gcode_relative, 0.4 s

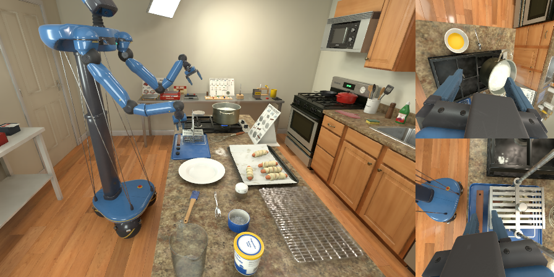R 576 -43 1024, -10 47 -88, 91 41 12, 30. L 606 440 1291, 49 21 -85, 87 -3 50, 94. Base. Camera 963 -1446 1601, -11 90 -42, 99 14 2

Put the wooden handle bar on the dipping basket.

M100 (base) 19.9 67.4 -7.3
